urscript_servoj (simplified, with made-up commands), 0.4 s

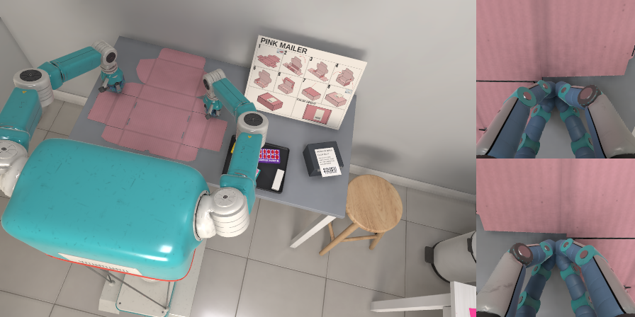R joints 71 21 -78 49 80 -72 -1, 568 -145 14, 2 -1 -100, 74 68 1, 1, tips 0 -7 124, 6 0 124, 0 7 125, -6 0 125. L joints 66 33 -73 48 82 -72 -20, 582 263 13, 0 -2 -100, -68 73 -1, 0, tips 0 7 124, 6 0 124, 0 -7 124, -6 0 124. Torso joints 441. Base. Camera -205 -261 1256, 43 -2 -90, 18 -98 10
right: servoj([1.2398, 0.3717, -1.3697, 0.8504, 1.3959, -1.2536, -0.0150])
right: rq_move(253)
right: set_thumb([0.000, -0.007, 0.124])
right: set_index([0.006, 0.000, 0.124])
right: set_middle([0.000, 0.007, 0.125])
right: set_ring([-0.006, 0.000, 0.125])
left: servoj([1.1590, 0.5737, -1.2825, 0.8381, 1.4385, -1.2565, -0.3464])
left: rq_move(255)
left: set_thumb([0.000, 0.007, 0.124])
left: set_index([0.006, 0.000, 0.124])
left: set_middle([0.000, -0.007, 0.124])
left: set_ring([-0.006, 0.000, 0.124])
set_torso([0.441])
set_base([0.000, 0.000, 0.0000])

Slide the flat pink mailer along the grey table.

right: servoj([1.2280, 0.4648, -1.4230, 1.0827, 1.3868, -1.2401, 0.1354])
right: rq_move(255)
right: set_thumb([0.000, -0.001, 0.121])
right: set_index([-0.001, 0.000, 0.120])
right: set_middle([0.000, -0.002, 0.120])
right: set_ring([0.002, 0.000, 0.120])
left: servoj([1.1283, 0.6927, -1.3356, 1.0919, 1.4314, -1.2339, -0.2017])
left: set_thumb([0.000, -0.017, 0.106])
left: set_index([-0.027, 0.000, 0.096])
left: set_middle([0.000, 0.027, 0.096])
left: set_ring([0.027, 0.000, 0.096])
set_torso([0.439])
